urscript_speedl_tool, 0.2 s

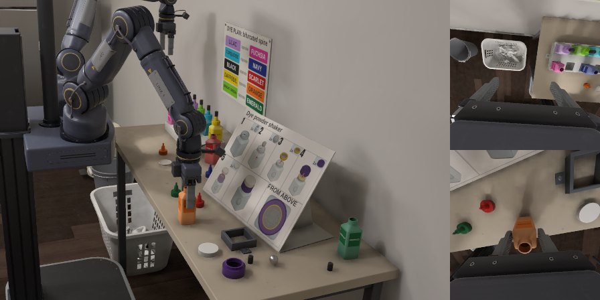R -68 670 1350, 0 100 0, 29 0 -96, 54. L -231 428 2307, 0 100 0, 39 0 -92, 110. Base. Camera 1582, 2 36 93, 100 -6 0

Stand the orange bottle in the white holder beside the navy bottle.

speedl(in_tool([0.001, 0.001, 0.003, 0.00, 0.00, 0.00]), a=5) # right
rq_move(164) # right
speedl(in_tool([0.000, 0.000, 0.000, 0.00, 0.00, 0.00]), a=5) # left
rq_move(0) # left
set_base([0.000, 0.000, 0.00])
